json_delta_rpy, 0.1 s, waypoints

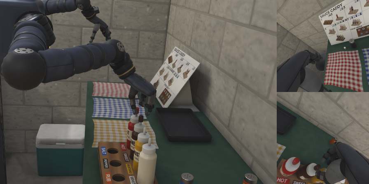R 392 -402 215, 0 0 -100, 93 -38 0, 13, tips 15 27 125, 15 66 125, 6 44 73, -10 40 64, -22 39 60. L 431 375 303, 0 0 -100, -94 -34 0, 96, tips 15 12 123, 21 -106 124, 4 -106 125, -13 -107 122, -28 -104 102. Base. Camera 33 -1267 605, 35 88 -33, 94 -34 9

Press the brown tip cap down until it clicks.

{"right": {"position": {"x": 0.0, "y": 0.1, "z": -1.7}, "rotation": {"roll": -0.2, "pitch": -0.3, "yaw": 0.0}, "thumb": {"thumb_x": -0.3, "thumb_y": 0.0, "thumb_z": 0.3}, "index": {"index_x": -0.1, "index_y": 0.1, "index_z": 0.0}, "middle": {"middle_x": 0.0, "middle_y": 0.3, "middle_z": -0.5}, "ring": {"ring_x": 0.0, "ring_y": 0.1, "ring_z": 1.5}, "little": {"little_x": 0.2, "little_y": 1.0, "little_z": -0.7}}, "left": {"position": {"x": -0.2, "y": 0.4, "z": -0.5}, "rotation": {"roll": -0.1, "pitch": 0.1, "yaw": 0.1}}, "base": {"forward": 0.0, "left": 0.0, "turn_left": 0.1}}
